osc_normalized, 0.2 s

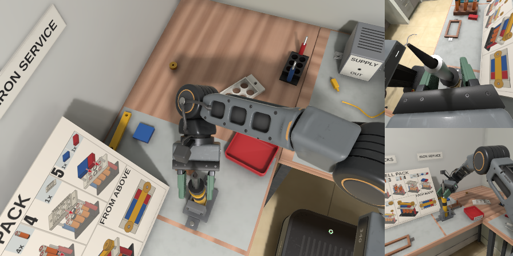R 572 14 175, -24 85 -47, 96 28 0, 46. Camera 480 141 828, 21 -36 -91, -94 -34 -8

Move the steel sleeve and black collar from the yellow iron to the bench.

[0.003, -0.003, 0.020, -0.016, -0.002, -0.047, 0.01]
